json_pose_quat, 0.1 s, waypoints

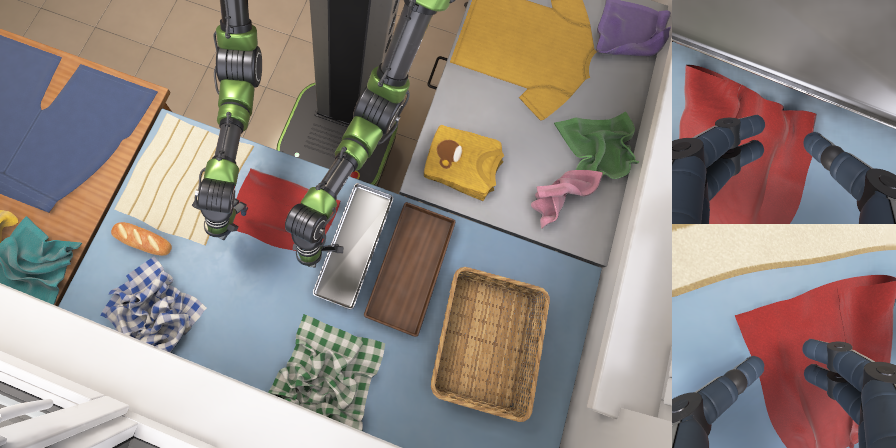R 602 -90 73, -31 0 -95, -94 14 30, 32, tips 0 -25 146, 12 24 147, -12 24 147. L 586 151 67, -31 0 -95, 93 23 -30, 32, tips 0 25 146, 12 -24 147, -12 -24 147. Base. Camera 784 273 1268, -22 -7 -97, -36 93 1
{"right": {"position": [0.602, -0.090, 0.073], "rotation": [0.116, 0.648, -0.745, -0.103], "gripper": 0.032, "thumb": [0.000, -0.025, 0.146], "index": [0.012, 0.024, 0.147], "middle": [-0.012, 0.024, 0.147]}, "left": {"position": [0.586, 0.151, 0.067], "rotation": [0.123, -0.614, -0.774, 0.097], "gripper": 0.032, "thumb": [0.000, 0.025, 0.146], "index": [0.012, -0.024, 0.147], "middle": [-0.012, -0.024, 0.147]}, "base": [0.000, 0.000, 0.000]}

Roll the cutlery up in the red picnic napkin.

{"right": {"position": [0.601, -0.090, 0.072], "rotation": [0.114, 0.649, -0.745, -0.101], "thumb": [0.000, -0.024, 0.146], "index": [0.012, 0.023, 0.147], "middle": [-0.012, 0.023, 0.147]}, "left": {"position": [0.588, 0.151, 0.061], "rotation": [0.099, -0.616, -0.777, 0.078], "gripper": 0.029, "thumb": [0.000, 0.022, 0.145], "index": [0.012, -0.021, 0.146], "middle": [-0.012, -0.021, 0.146]}}
